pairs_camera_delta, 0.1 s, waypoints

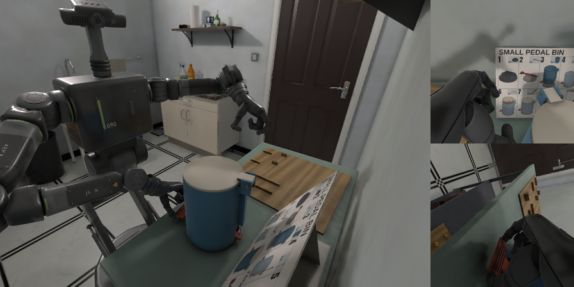R -118 235 725, 47 87 15, 46 -39 80, 37, tips 15 10 124, 15 80 125, 7 44 69, -9 40 61, -21 40 55. L 104 -28 646, -22 97 -13, -93 -17 32, 30, tips 16 -16 107, 16 -78 108, 6 -43 74, -10 -40 66, -21 -39 59. Base. Camera 1383, 1 -90 -44

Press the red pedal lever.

R: position x=-2 y=+3 z=+2 rotation rx=-0.2 ry=+0.2 rz=-0.7 grip=-14 thumb thumb_x=+1 thumb_y=+14 thumb_z=-1 index index_x=+1 index_y=-14 index_z=-2 middle middle_x=+0 middle_y=+0 middle_z=-3 ring ring_x=-1 ring_y=+0 ring_z=-4 little little_x=+0 little_y=+0 little_z=-3 | L: position x=+0 y=+0 z=+0 rotation rx=+0.2 ry=+0.3 rz=-0.3 grip=-1 thumb thumb_x=-1 thumb_y=+0 thumb_z=+0 index index_x=+0 index_y=+0 index_z=+0 middle middle_x=+0 middle_y=+0 middle_z=+0 ring ring_x=+0 ring_y=+0 ring_z=+0 little little_x=+0 little_y=+0 little_z=-1 | base forward=+0 left=+1 turn_left=+0.0
